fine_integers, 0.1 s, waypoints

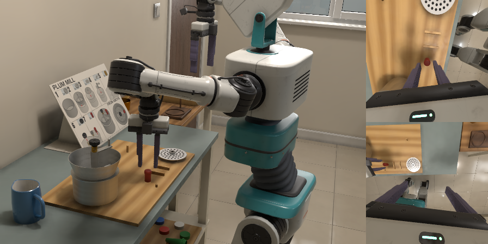R 345 -140 356, 0 0 -100, 0 -100 0, 128. L 363 194 79, 0 0 -100, -91 -42 0, 41. Base. Camera -384 1357 738, 44 -83 -34, -87 -49 5
34497,-14032,35602,-31405,-10,11,12800,36262,19375,7913,26457,-16902,18,4103,0,0,0

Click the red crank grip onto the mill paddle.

34509,-14081,35672,-31406,-9,18,12800,36262,19375,5413,26456,-16911,7,4103,-12,-4,1
